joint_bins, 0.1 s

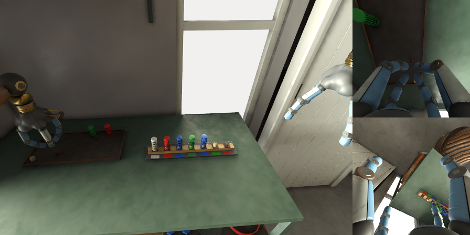R joints 70 105 -75 100 107 -101 -56, 628 -439 312, 0 0 -100, 0 100 0, 195, tips 0 -110 179, 109 0 179, 0 109 179, -109 0 179. L joints 81 85 -83 92 85 -97 66, 609 639 107, 0 0 -100, -58 -82 0, 28, tips 0 24 179, 24 0 179, 0 -24 179, -23 0 178. Torso joints 252. Base. Camera 122 10 661, 79 8 -61, 10 -99 0

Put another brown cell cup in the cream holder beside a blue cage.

128 128 128 128 128 128 128 255 128 128 128 128 128 128 128 128 128 128 128 128 128 128 128 128 128 128 128 35 128 127 128 127 128 128 128 129 128 129 128 128 128 128 128 128
